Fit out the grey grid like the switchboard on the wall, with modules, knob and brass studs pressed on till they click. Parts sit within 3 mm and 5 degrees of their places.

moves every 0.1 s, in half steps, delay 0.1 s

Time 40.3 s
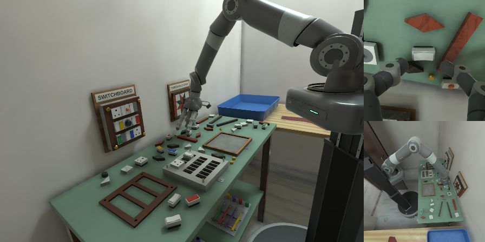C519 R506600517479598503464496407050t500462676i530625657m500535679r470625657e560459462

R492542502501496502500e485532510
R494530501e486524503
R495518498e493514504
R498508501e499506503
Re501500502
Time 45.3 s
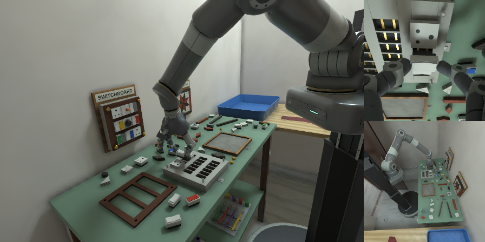C519 R494594429510598519421496561039t500467675i530595676m500530678r470595676e542466360

R500502500
R502506499
R502512499
R501516502
R501520502
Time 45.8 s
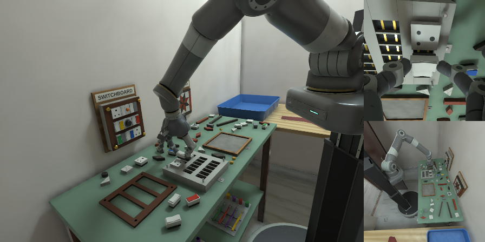C519 R494596429510598519421496561039t500467675i530595676m500530678r470595676e542467361

R500524500
R500522500
R500518500
R500512500
R502510499
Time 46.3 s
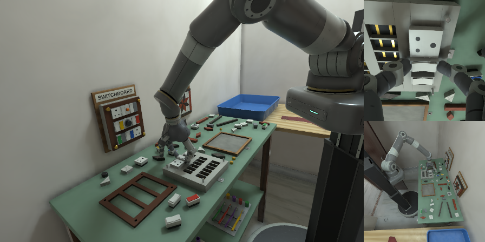C519 R494601429509598519421496561039t500467675i530595676m500530678r470595676e540470361

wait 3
R500506500t500506499m500490498
R500504500t500499500m500499500
Rt500499500m500501500
R502502499t500498500m500503500
Rt500497500m500503500
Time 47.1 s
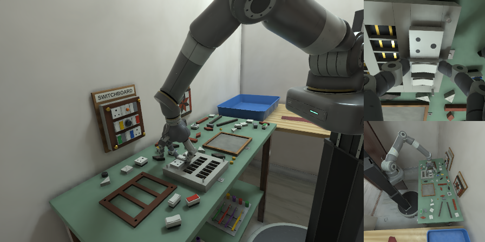C519 R494601429510598519421496561043t500466675i530595676m500532678r470595676e540470361

R502498499
R502494499
R500488500i500514493m500502500r500514493
R500478500498500501500i500520489r500520489
R500472500495500503500i500522486r500520488
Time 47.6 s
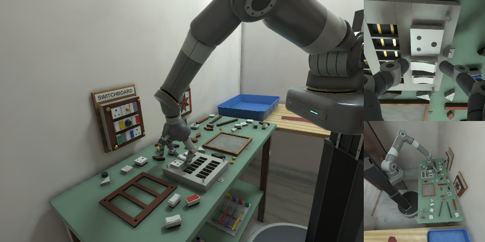C519 R494598429509598519421496561048t500463675i530605671m500535678r470606671e541468361

R500478504484500508500i500516489r500516489
R499486507473500513500i500511491r500511491
R500492509475500512500i500507494r500508494
R500496504484500508500i500503497
Ri500505496r500504496
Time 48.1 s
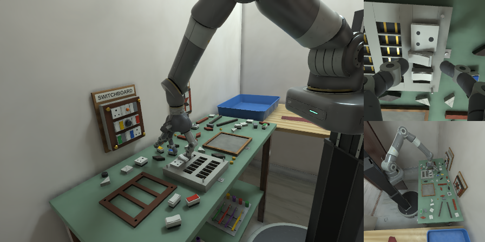C519 R494595430500600501421499561049t500463675i530620661m500535678r470622659e541456376

R499498498496502502500r500502498
R501498502498502501500
R501500502
Rt500503500m500496500
Rt500511500m500488500
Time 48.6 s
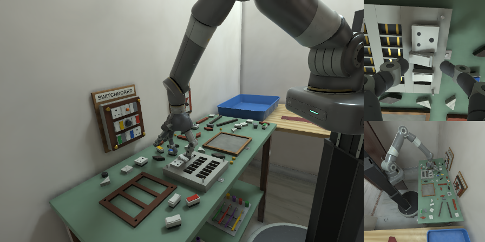C519 R494595430500600500421500561048t500463675i530625657m500535678r470624657e541456377

R500502500
Rt500511500m500488500
R500502500t500511500m500490500
R500504500t500509497i500497502m500485495r500497502
Rt500501500i500499500m500498500r500501500
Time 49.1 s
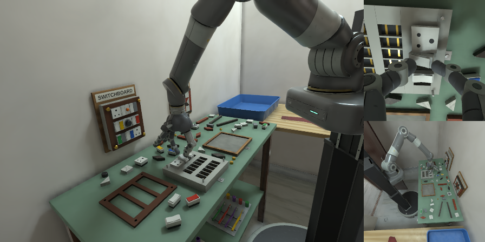C519 R494595430500600500421500561016t500478675i530624657m500517677r470624658e541456377

R500502500t500505499i500499501m500492498r500500501
R500502500t500505499i500497502m500493498r500498502
R500502500t500507498i500496504m500490496r500494505
R502504499t500504499i500493505m500494498r500495504
R502504499t500504499i500495504m500495499
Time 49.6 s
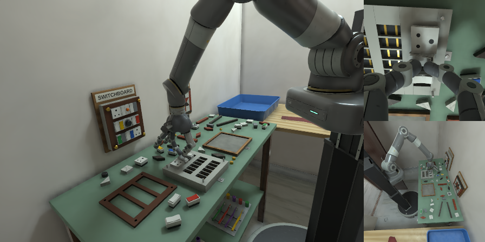C519 R494596430500600500421500561000t500484673i530620661m500507674r470616665e540457378

R500506500t500496503i500505496m500510505r500511491
R500512500m500510504
R501518502
R500524500m500510504r500505496
R500528500m500513505
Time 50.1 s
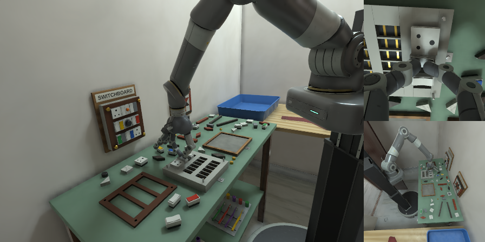C519 R494598430500600500421500561003t500482675i530625657m500508674r470624658e540458378

R500530500t500498501m500515506r500501499
R500532500m500517507e487522497
Rt500497502m500518508
Rt500496502m500520508
Rm500522509
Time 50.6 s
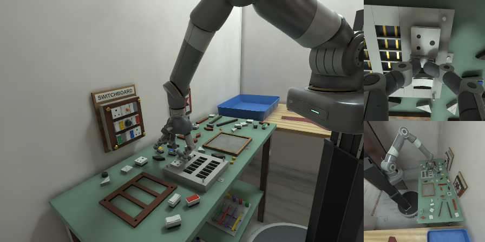C519 R494598430500600500421500561003t500482675i530625657m500509673r470625657e539459378

Rt500496503m500524510
Rt500497501m500515507
R500534500t500503500i500498502m500503503r500497503
Rt500507498i500493506m500495499r500493506
R500532500i500491508m500492497r500493506
R499534503t500503500i500491507r500492506
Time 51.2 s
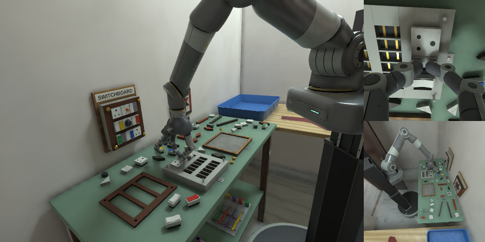C519 R495599429501600499421501561000t500488672i530620662m500508674r470620661e539459378

R495532504t500500502i500492506m500498500r500492506
Rt500499502i500492506m500500501r500492506
Ri500492505r500492505
Rt500498503i500493505m500501501r500492505
R495530504i500497502m500502501r500493504
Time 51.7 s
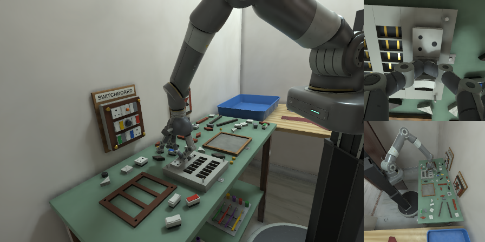C519 R495599429501600499421501561000t500487671i530607670m500507674r470608670e539459378

R495522504t500492504i500504497m500508503r500501499
R495512504t500482505i500512491m500520504r500512492
R499492503t500475504m500527503r500516489
R505468502t500474504i500512491m500528503r500515488
R519444511i500509492m500519501r500509492
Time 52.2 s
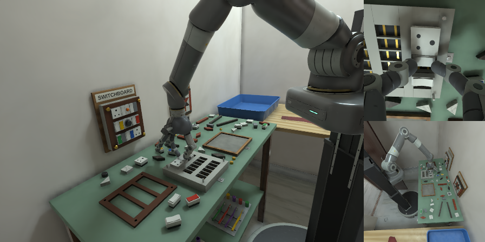C519 R494596430500600500421500562039t500468676i530619662m500531678r470620661e541456378

R533438531t500492500m500507500
R545456565500502500500t500498500m500501500e517464530
R553478594500504500500
R555494607500506500500
R555498611m500499500
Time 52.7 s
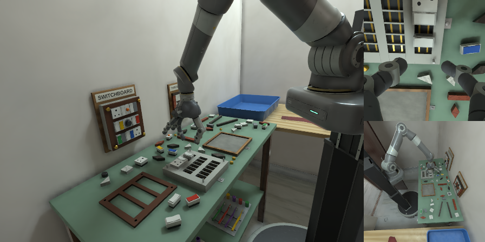C519 R507586449499600500423499563053t500461676i530625657m500537678r470624657e544447389

R555500611502504499500
R555502611503504501500e492504571
R556502609503504501500
R556500609501506502500
R555500611
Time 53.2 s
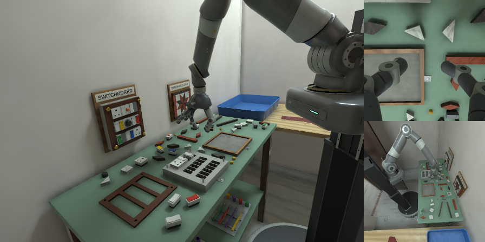C519 R522586480498600501425498567053t500461676i530625657m500537678r470624657e543448411

R555500611502504499500
R554500610503504501500e503520574
R555500607503504501500
R556500610503506501500
R555500611
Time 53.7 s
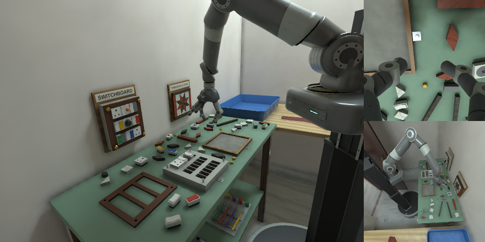C519 R538586510498600502428497569053t500461676i530625657m500537678r470624657e545453433

R550502611501504502500
R540506609501504502500e514542578
R517514599503504501500
R492520584
R474524560
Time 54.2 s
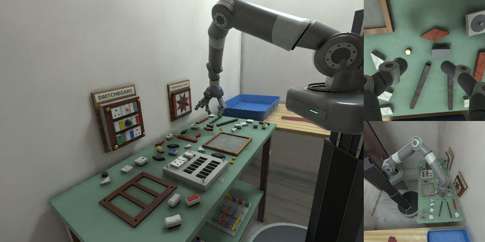C519 R545588539498600502430497572053t500461676i530625657m500537678r470624657e549465454

R469526537
R477524516
R491518504
hold
R499502498
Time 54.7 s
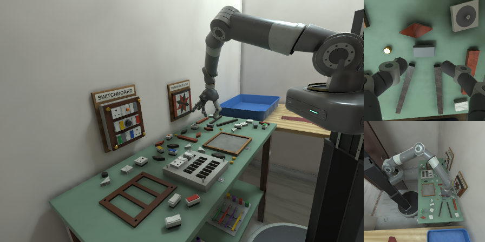C519 R541594544498600503430496572053t500461676i530625657m500537678r470624657e548473458

hold
hold
hold
hold
R500506500
R500514500500496500500
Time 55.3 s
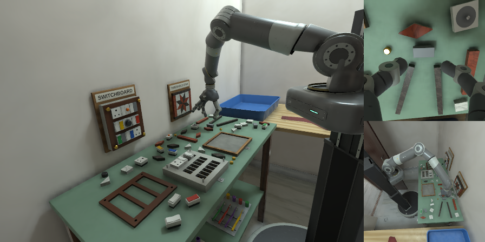C519 R540594544497600503430496572053t500461676i530625657m500537678r470624657e548473458

R500528500500492500500
R500540500500490500500
R500546500500492500500
R499542503500496500500
R501532502
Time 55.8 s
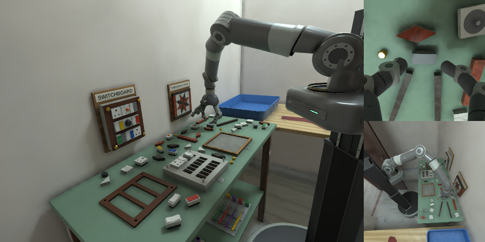C519 R540604544497600502426496567053t500461676i530625657m500537678r470624657e548479462

R500520500
R499508498
hold
hold
hold
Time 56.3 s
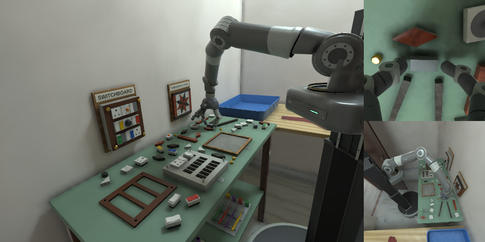C519 R540607544497600503426496567053t500461676i530625657m500537678r470624657e548480462

Rt500509500m500492500
R500500500t500502500i500500501m500498500
Rt500506499i500496503m500491499r500497503
Rt500505500i500500501m500495500r500501500
hold
Rt500503499i500501499m500496499r500501500
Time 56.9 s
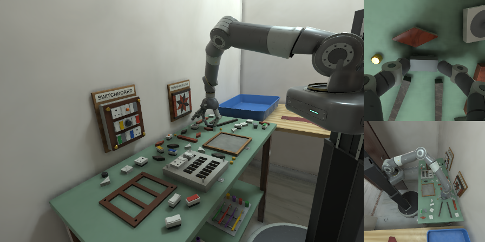C519 R540607544497600503426496567042t500466676i530624657m500531678r470625657e548480462

R500502500t500507498i500494505m500488497r500495505
Rt500512496i500493506m500481494r500492507
Ri500492506r500491508
Rt500513496i500492506m500481494r500492506
R500502500i500492506r500491507
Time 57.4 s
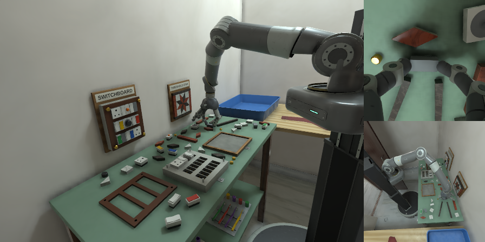C519 R540607544497600503426496567039t500467675i530615664m500530678r470615665e548480462

R500504500t500513497i500492505
R500500500i500492505r500497502
R502492499i500492505
R502476499i500492505e497488490
R502458499i500492505r500499500
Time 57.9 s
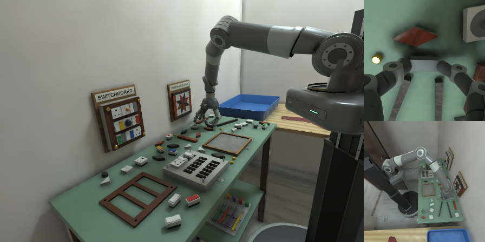C519 R541605544497600503426496567039t500468676i530604672m500530678r470608670e548479462

R497440495i500493504r500498501
R496422491i500495502r500497502
R490426465500498500500r500495503
R475444427
R465466401i500498501r500499501e476448420
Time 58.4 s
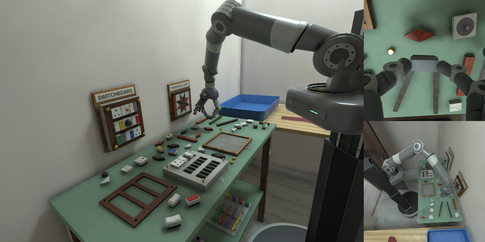C519 R538588536496600503425495566039t500468676i530596676m500530678r470603673e548464451

R460486391499498498500r500499500e474460415
R458498387e479466417
R460502386499498498500r500502499e485468418
R460500386497498499500r500498501e489470419
R460500386497498499500e492474419
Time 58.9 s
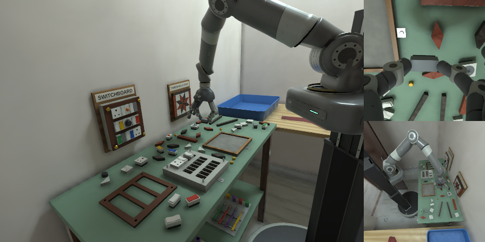C519 R526586504497600503424496565039t500468676i530594677m500530678r470604673e543454428

R461500388r500501499e496476419
R461500388500496500500r500500499e499478420
R460500386r500499500e501482420
R460500386497498499500e503486420
R461500388497498499500r500495502e507490423
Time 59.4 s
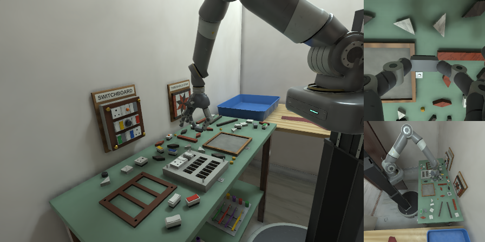C519 R515586473497600503422496563039t500468676i530594677m500530678r470600674e543448405

R460500391e509492424
R462504396500498500500e509496429
R468508407500496500500r500497501e508502438
R475518427
R483528452
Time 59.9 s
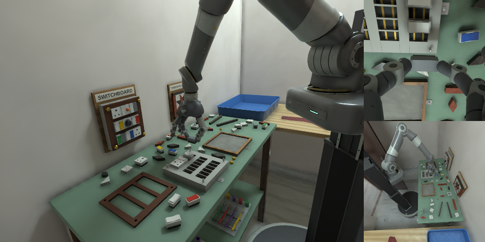C519 R506588446497600503421496561039t500468676i530594677m500530678r470595676e545448386

R490532476
R496524493
R499514498
hold
R501500502
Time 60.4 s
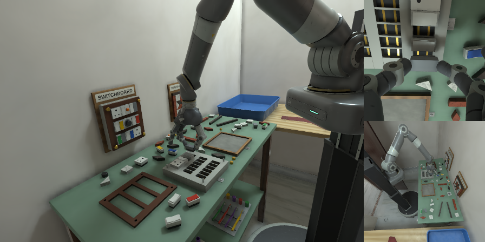C519 R504594443497600503421496561039t500468676i530594677m500530678r470595676e542451386

hold
hold
R501504497502500499500
R500508496504498498500
R501516497
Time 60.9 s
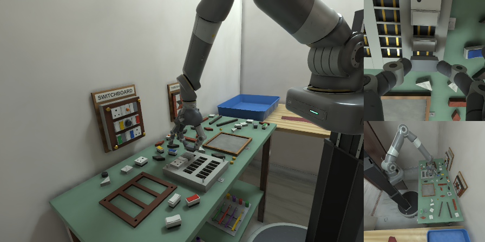C519 R505594443497600504421496561039t500468676i530594677m500530678r470595676e542452385

R500522500503500501500
R500526500
R502524499
R500516500
R499514498
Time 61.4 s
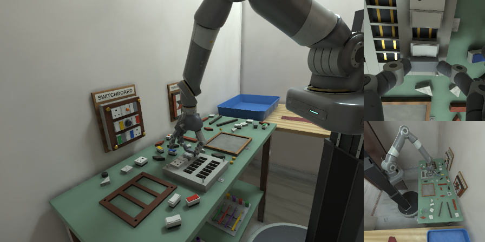C519 R505600443497600505421495561039t500468676i530594677m500530677r470595676e540455386

hold
hold
hold
R499496498
R499490498
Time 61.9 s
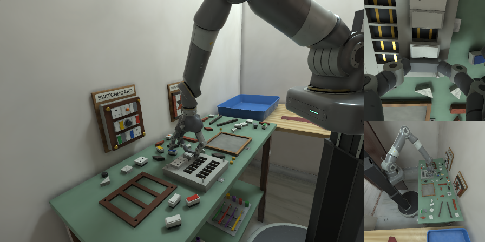C519 R505600443497600505421495561039t500467676i530594677m500530677r470595676e539455386

R499478498
R499468498
R500472500
R501484502
R500492500
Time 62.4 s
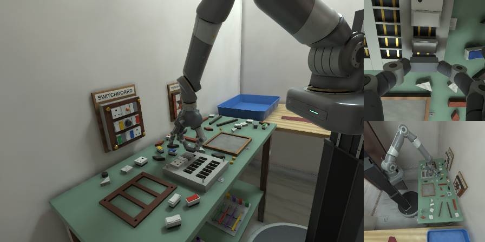C519 R505594443497600505421495561039t500467676i530594677m500530677r470595676e542451385

hold
hold
hold
R498500501503500496500
R497500499506500495500
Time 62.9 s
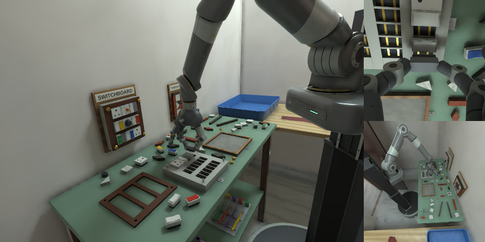C519 R505594443498600506421495561039t500467676i530594677m500530677r470595676e542452383

R497502495511502490500
R498502496514502487500
R496502495518500487500
R496502497518500487500
R498504496513500489500
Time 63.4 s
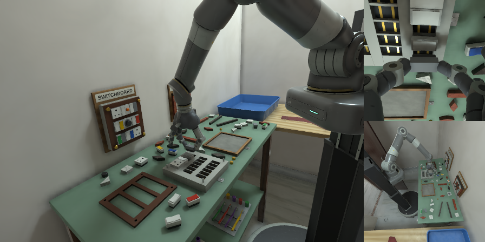C519 R504594442509598519421496561039t500467676i530594677m500530677r470595676e541461369

R499506498506500495500
hold
hold
hold
R500502500
R501508502e496510493
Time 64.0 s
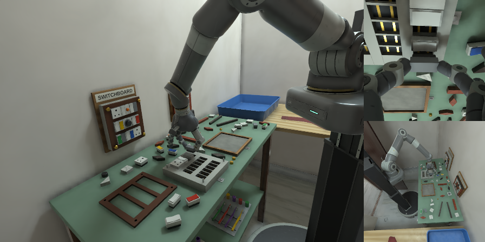C519 R504595442511597521421496561039t500467676i530594677m500530677r470595676e540464367

R501514502e493516495
R500520500e493514499
R500524500e493512504
R500522500
R500516500
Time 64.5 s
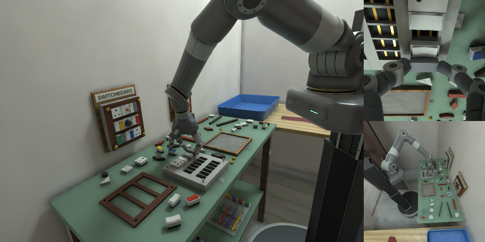C519 R504600442511597522421496561039t500467676i530594677m500530677r470595676e538467367

R499516498500500500500
R499508498
hold
hold
R498506496t500507498m500490498
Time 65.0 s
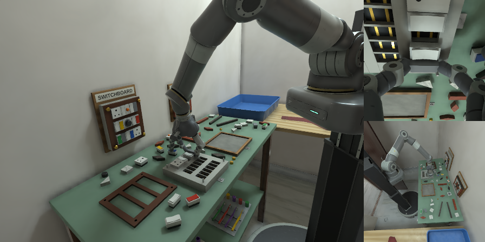C519 R504601442511597522421496561039t500467676i530594677m500530677r470595676e538468367

R498504496t500501500m500499500
Rt500498500m500501500
R499504498t500497500m500502500
R499500498t500496500m500503500
R502496499m500502500
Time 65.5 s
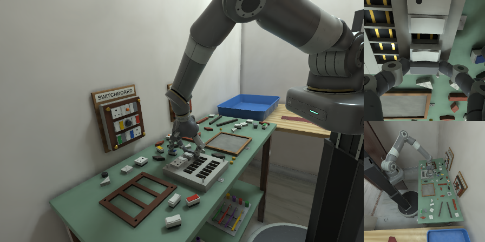C519 R504602442511597522421496561045t500465676i530594677m500533678r470595676e538468367

R502492499i500504498r500504498
R500490500i500516491m500501500r500517491
R501482502496500502500i500517491r500520489
R502474504491500504500i500516490m500501500r500517490
R504480507478500511500i500515489r500514490
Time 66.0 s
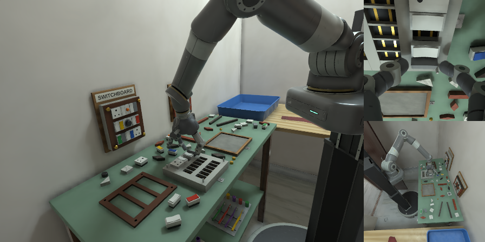C519 R504597442510598519421496561048t500463676i530610668m500534678r470613666e540463369

R503490510469500515500i500513490r500511492
R501494511475500512500i500510492r500508493
R501496506484500508500r500505496
R502498499491500504500i500503498
hold
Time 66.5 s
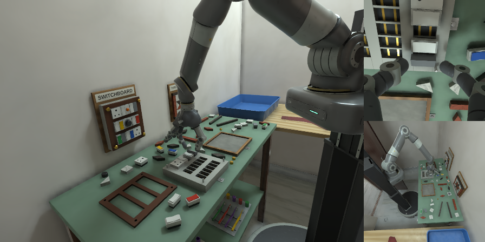C519 R505596443500600500421500561049t500463676i530624657m500535678r470625657e540453387

hold
R500500500
Rt500504500m500497500
Rt500512500m500489500
R500502500
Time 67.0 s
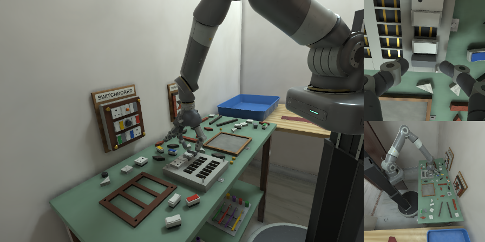C519 R505596443500600500421500561043t500466676i530625657m500532678r470625657e540453388

R500504500t500512500m500489500
Rt500504499i500499501m500494499
R500502500t500518494i500496503m500474490r500497503
R500502500t500502500i500499500m500498500r500499500
R500502500t500516494i500498502m500479491r500498502
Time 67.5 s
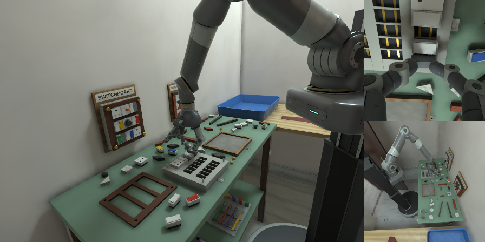C519 R505597443500600500421500561004t500483673i530622659m500510673r470623659e540454388

R500502500t500496503i500503498m500509505r500502498
R500502500t500508498i500498502m500489497r500498502
R500504500t500493504i500501499m500512506r500501499
R500504500t500495502
R500506500t500493503i500505496
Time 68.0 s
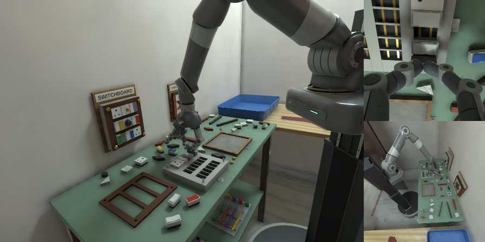C519 R504597443500600500421500561006t500484674i530621660m500514677r470622660e540454388

R500516500t500492502
R502524499t500492503i500502498m500506502
R502532499t500491503m500507502
R502540499t500490504m500508503
R502542499t500489505m500509503
